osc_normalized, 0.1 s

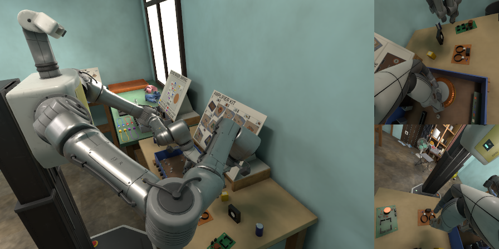R 466 -340 124, 0 1 -100, -86 50 0, 7, tips 16 33 135, 17 65 135, 7 47 80, -11 44 71. L 470 -153 51, -22 17 -96, -69 67 27, 6, tips 17 -32 123, 19 -62 124, 7 -48 68, -11 -46 60. Base. Camera 214 -849 684, 31 84 -44, 92 -38 -8

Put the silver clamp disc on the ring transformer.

[0.000, 0.000, 0.000, 0.000, 0.000, 0.000, 0.87, 0.000, 0.000, 0.000, 0.000, 0.000, 0.000, 0.000, 0.000, 0.000, 0.000, 0.000, 0.000, 0.000, 0.000, 0.000, 0.000, 0.000, 0.000, 0.69, -0.001, 0.023, 0.000, -0.006, -0.045, 0.000, 0.000, 0.005, 0.033, 0.000, 0.009, 0.024, 0.000, 0.000, 0.000]
